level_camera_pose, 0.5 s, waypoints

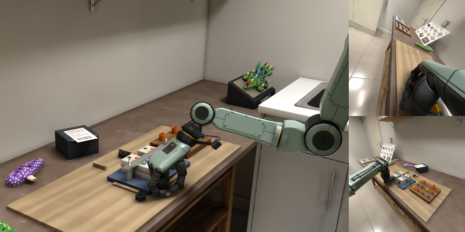R 7 660 1170, 0 100 -1, -88 0 -48, 5, tips 23 38 128, 24 71 130, 8 54 76, -14 52 67. Base. Camera 1477, 2 33 94, 100 -5 0
R502665542500600499412500452005t500500500i500500500m500500500r500500500 B500500500

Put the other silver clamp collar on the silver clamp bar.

R486647551500600500400500498000t501507497i501493497
